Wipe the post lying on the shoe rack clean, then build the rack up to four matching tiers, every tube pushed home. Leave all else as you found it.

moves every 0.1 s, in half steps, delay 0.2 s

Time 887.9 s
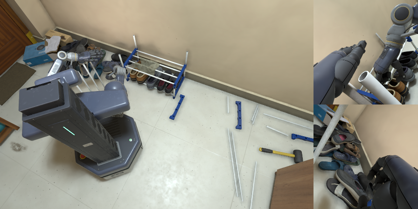C561 R386808502480594528445466576019t517523606i517571607m507543574r490541566l478539559e406808404 L360773495543589516415546475029t556396575i526359600m504347602r483355597l460377585e282759417

L502520499
L502512499
L502504499
L500498497
L500494497
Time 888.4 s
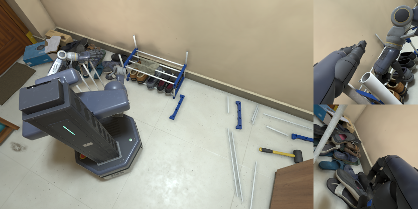C561 R386808502480594528445466576019t517523606i517571607m507543574r490541566l478539559e406808405 L360773495544589515415546475029t556396575i526359600m504347602r483355597l460377585e283759418

L500494497499500496500
hold
hold
hold
L500490500
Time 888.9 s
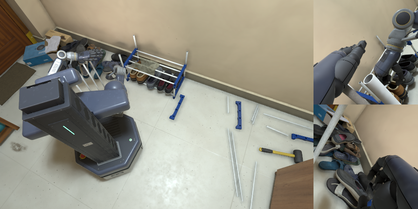C561 R386808502480594528445466576019t517523606i517571607m507543574r490541566l478539559e406808405 L361771495546588514416548474029t556396575i526359600m504347602r483355597l460377585e283759418

L500478500e497484502
L502466499e496478505
L499458498e498476507
L500462497e499480506
L500472500
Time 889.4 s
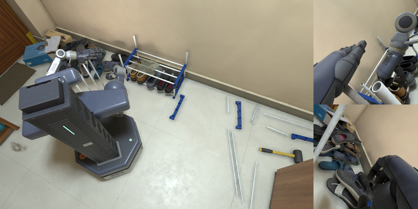C561 R386808502480594528445466576019t517523606i517571607m507543574r490541566l478539559e406808404 L360767495546588514416548474029t556396575i526359600m504347602r483355597l460377585e282756418

L502486499
hold
hold
hold
hold
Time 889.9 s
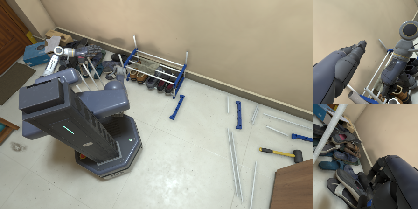C561 R386808502480594528445466576019t517523606i517571607m507543574r490541566l478539559e406808404 L361761495546588514416548474029t556396575i526358600m504347602r483355597l460377585e282753419

hold
L499502498
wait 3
L498518501
L495538504
L492546503
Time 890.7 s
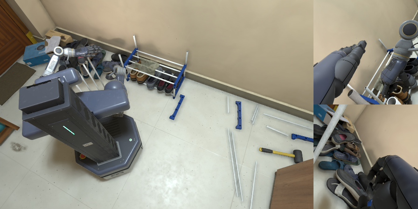C561 R386808502480594528445466576019t517523606i517571607m507543574r490541566l478539559e406808404 L360762495546588514416548474029t556396575i526358599m504347602r483355597l460377585e282753419

L492540503
L494528502
L500516500
L500512500e499502498
L500516500e499502498
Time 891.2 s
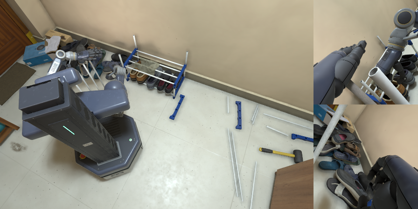C561 R386808502480594528445466576019t517523606i517571607m507543574r490541566l478539559e407808404 L359771496547587514416549474029t556396575i526358599m504347602r483355597l460377585e283759418

L499524498
L502530499
L502538499
L502544499
L502550499
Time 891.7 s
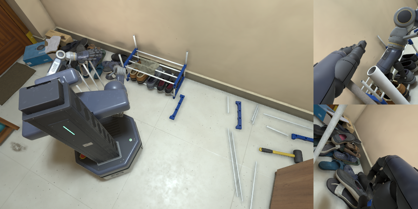C561 R386808502480594528445466576019t517523606i517571607m507543574r490541566l478539559e407808404 L359772496546587515416549475029t556396575i526358599m504347602r483355597l460377585e282759417

L502558499
L500562500
L499564498
L502564499
L502564499
hold
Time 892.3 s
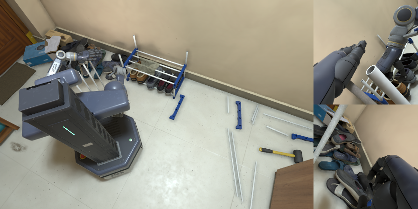C561 R386808502480594528445466576019t517523606i517571607m507543574r490541566l478539559e407808404 L359772496546588516416548475029t556396575i526358599m504347602r483355597l460377585e283759417

hold
hold
hold
L503568500
L504574499
L504578499
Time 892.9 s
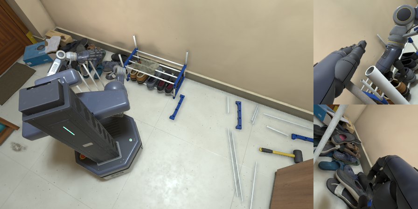C561 R386808502480594528445466576019t517523606i517571607m507543574r490541566l478539559e407808404 L359772496545588516416548475029t556396575i526358599m504347602r483355597l460377585e283759417

L503584500
L504574499i501498497
L502574499
L502570499
Li500498497
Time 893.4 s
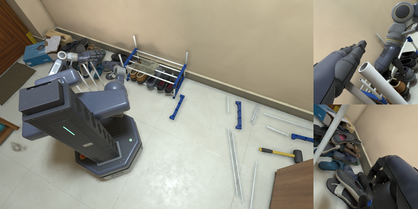C561 R386808502480594528445466576019t517523606i517571607m507543574r490541566l478539559e406808404 L360774496545588516416547475029t556396575i526358599m504347602r483355597l460377585e283760418

hold
hold
L500568500
L502572499
L502576499
L502574499
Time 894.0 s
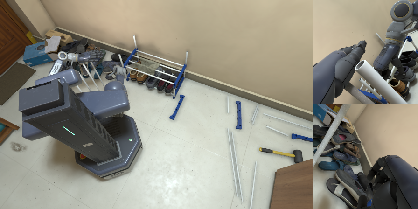C561 R386808502480594528445466576019t517523606i517571607m507543574r490541566l478539559e406808404 L360776496544588516415547475029t556396575i526359600m504347602r483355597l460377585e284761417

L500504503500500500500
hold
hold
hold
hold
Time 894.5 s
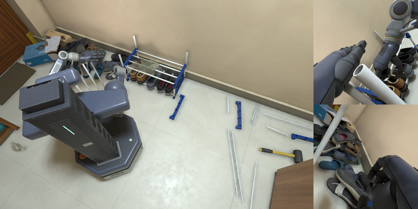C561 R386808502480594528445466577019t517523606i517571607m507543574r490541566l478539559e406808404 L360776497542589516414545475029t556396575i526359600m504347602r483355597l460377585e284760418

L499496498
L499484498e497490502
L499462498e494476505
L495442496500498497500
L484440492502492496500
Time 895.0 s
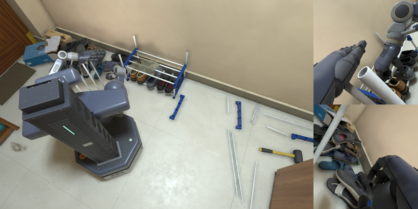C561 R386808502480594528445466577019t517523606i517571607m507543574r490541566l478539559e406808404 L360773497543589516415546475029t556396575i526359600m504347602r483355597l460377585e283760418

L469446489505484494500
L451454482508478491500
L440460477510472490500e445514441
L436464476512470489500e445514434
L436466476512470489500
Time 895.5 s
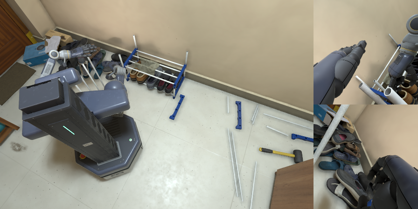C561 R386808502480594528445466576019t517523606i517571607m507543574r490541566l478539559e406808404 L351758494545585526422552466029t556396575i526359600m504347602r483355597l460377585e276757413

L436466476512468489500
L436466476510468487500
L435466474510470487500e468510431
L436466476510470490500
L437466477510468490500
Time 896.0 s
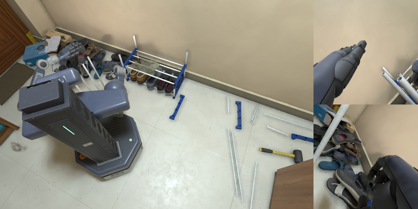C561 R386808502480594528445466576019t517523606i517571607m507543574r490541566l478539559e406808404 L333748489543576549441565451029t556396575i526359600m504347602r483355597l460377585e263761394

L437468477512468489500
L436466476512470489500e483502438
L439466476512470489500
L439466476510468490500
L439466476510468490500
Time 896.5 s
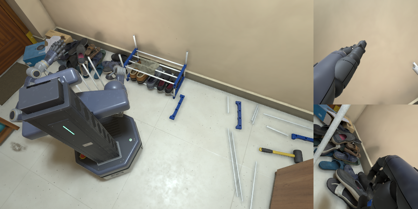C561 R386808502480594528445466576019t517523606i517571607m507543574r490541566l478539559e407808404 L315738483533565568465575444029t556396575i526359600m504347602r483355597l460377585e257762376

L441466479510470490500
L446470481510474490500
L459478486507480492500
L474484489505486496500
L489492496502492499500
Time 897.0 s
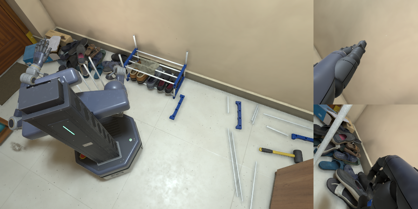C561 R386808502480594528445466576019t517523606i517571607m507543574r490541566l478539559e406808404 L298730478519556581488583445029t556396575i526359600m504347602r483355597l460377585e257766365

hold
hold
hold
hold
hold
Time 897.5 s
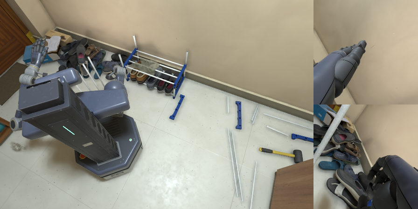C561 R386808502480594528445466576019t517523606i517571607m507543574r490541566l478539559e406808404 L295728477515555582492584446029t556396575i526359600m504347602r483355597l460377585e258768364

L502498499
hold
hold
hold
hold
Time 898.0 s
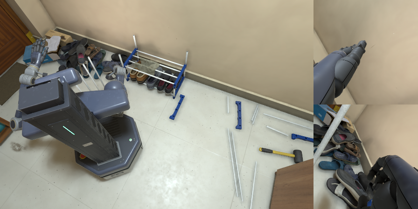C561 R386808502480594528445466576019t517523606i517571607m507543574r490541566l478539559e406808404 L296728477515555582492584446029t556396575i526359600m504347602r483355597l460377585e258768364

hold
hold
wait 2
Lt501500500i500498498
Lt516514508i499505505m500504504r500501502
Lt522541526i497518515m500518514r501509509l502502503
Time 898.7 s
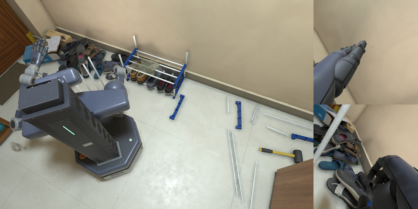C561 R386808502480594528445466576019t517523606i517571607m507543574r490541566l478539559e406808404 L296728477515555582492584446029t556396575i526359600m504347602r483355597l460377585e258768364

Lt507571542i495530522m500531519r502515514l504505506
Lt467590543i496530518m500532516r504531520l508511512
Lt445579527i497520511m500529510r504529516l510517515
Lt452547510m500518505l508513511
Lt475525497r501510503l504508506
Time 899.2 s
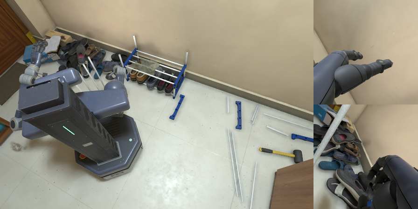C561 R386808502480594528445466576019t517523606i517571607m507543574r490541566l478539559e406808404 L296728477515555582492584446065t568461615i522385620m504375621r485371612l464382591e258768364

Lt488510497l501503502
Ri500501501 Lt493505498
Rt501496507i499506509m499500508r500499502l501500501 Ll501500500
Rt502485516i500518517m498506527r500498518l502496509
Rt499474517i502529515m497538547r497519546l500505534
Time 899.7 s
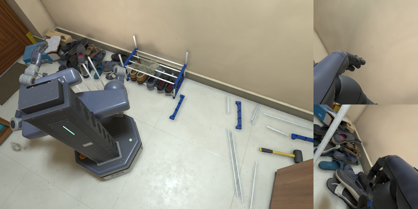C561 R386808502480594528445466576019t517523606i517571608m507543574r490541566l478539559e406808404 L296728477515555582492584446096t518512623i521394624m504393625r487393621l471396602e258768364

Rt499471510i503524508m498560542r496548553l495535548
Ri504513501m498549523r496562537l490563534
Rt498491499i503506499m502529505r500550511l493560510
Rt498496499m501512499r501523500l497532496
Rr501511498l501511496
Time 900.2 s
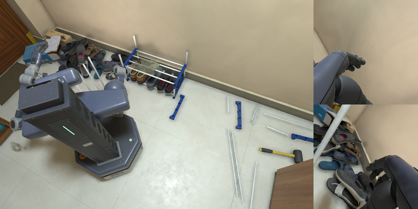C561 R386808502480594528445466576092t517492624i519603625m503594626r486580623l474568609e406808404 L296728477515555582492584446096t515512623i521394624m504393626r487393621l472395602e258768364

Rl501504498
Rl501504498 B498500500
B488500500
B473500500
L504494495503500500500 B458500500
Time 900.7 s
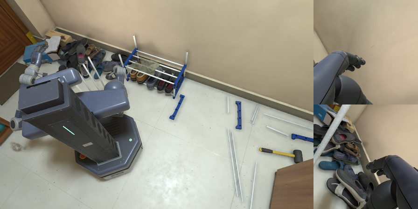C561 R386808502480594528445466576096t515488623i521606624m504606625r487607622l472603603e407808404 L296728477515555582492584446096t515512623i521394624m504393626r487393621l472395602e258768364

B449500501
B446500501
B449500500
B456500500
B468500500
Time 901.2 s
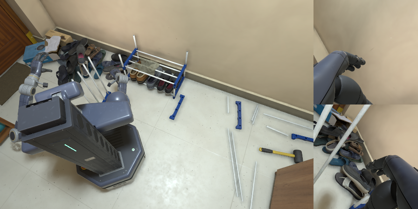C561 R393808480480594528445466576096t515488623i521606624m504606625r487607622l472604602e414808383 L303728455515554583492584446096t515512623i521394624m504393626r487393621l472395602e265769342

B483500500
B493496500
B490488501
B480477501
L507492492 B470467500
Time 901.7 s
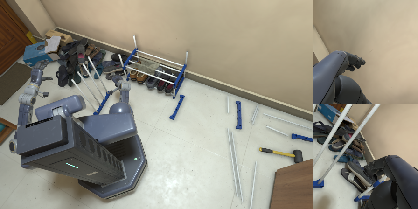C561 R398808466480594528445466576096t515488623i521606624m504606625r487607622l472604602e419808369 L308728441515554583493584446096t515512623i521394624m504393626r487393621l472395602e271769329

B464461500
B463459500
B466462501
B473470501
B482480500
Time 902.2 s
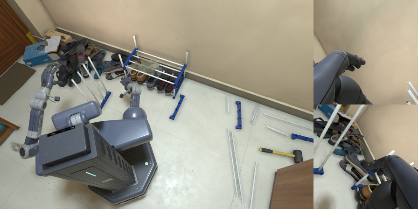C561 R420808457480594528445466576096t515488623i521606624m504606625r487607622l472604602e441808359 L330728432515554583492584446096t515512623i521394624m504393626r487393621l472395602e292769319

B491491499
B494493496
B488484488
B478472479
B470463472
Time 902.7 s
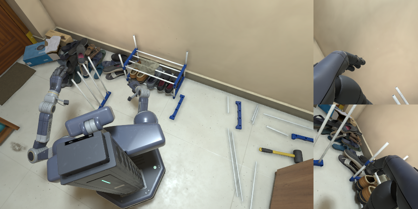C561 R433808452480594528445466576096t515488623i521606624m504606625r487607622l472604602e454808354 L343729427516554583492584446096t515512623i521394624m504393626r487393621l472395602e305769314

B466458468
B467458468
B470462471
B476470477
B485481485
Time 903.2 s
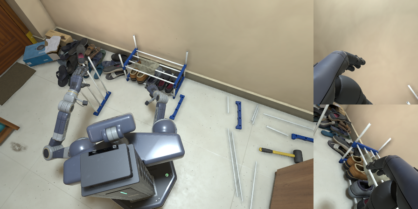C561 R471808441483594530454466582096t515488623i521606624m504606625r487607622l472604602e482808342 L380728426524554581486584448096t515512623i521394624m504393626r487393621l472395602e330769318

B496493494
B509499494
B525499486
B540496476
B550494469
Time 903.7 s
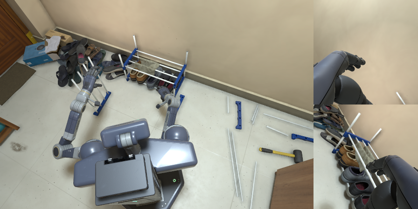C561 R489808436485594531458466584096t515488623i521606624m504606625r487607622l472604602e494808337 L396728426528554579484584448096t515512623i521394624m504393626r487393621l472395602e341769321

B554494467
B552494468
B545495472
B533496479
B518498488
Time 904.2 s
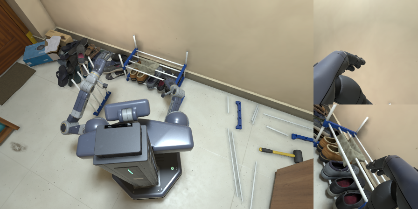C561 R504808459488594532468466588096t515488623i521606624m504606625r487607622l472604602e498808359 L410729459537554575478584450096t515512623i521394624m504393626r487393621l472395602e344769360

hold
hold
hold
hold
hold
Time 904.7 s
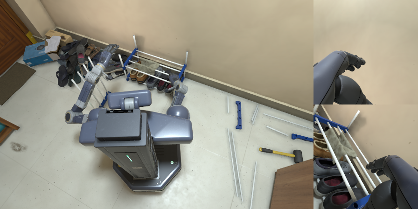C561 R510808466490594533471466589096t515488623i521606624m504606625r487607622l472604602e500808367 L417728470540554574476584451096t515512623i521394624m504393626r487393621l472395602e346769374

hold
hold
R502512493499494498500t500508501i500492501m500491500r500492500l500494503
R505528486498488497500t500511501i500488501m500487500r500488500l500491505
R509550476494482495500t500515501i500487501m500487501r500488500
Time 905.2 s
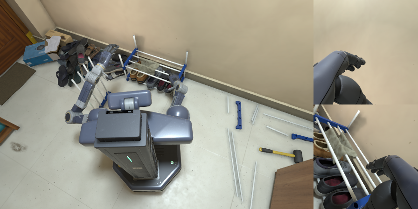C561 R510808466490594532471466589096t515488623i521605624m504606625r487607622l472604602e500808367 L417728470540554574476584451096t515512623i521394624m504393626r487393621l472395602e346769374

R510570467491474492500t500512500i500489500m500487500r500489500l500494503
R512580463491470492500t500512500i500489500m500488500r500488500l500492503
R514582462490468493500t500511500i500489500m500488500r500488500l500490502
R514584459488466491500t500506500i500496500m500495500r500495500l500490501
R513584460490466490500t500504500i500495500m500496500r500495500
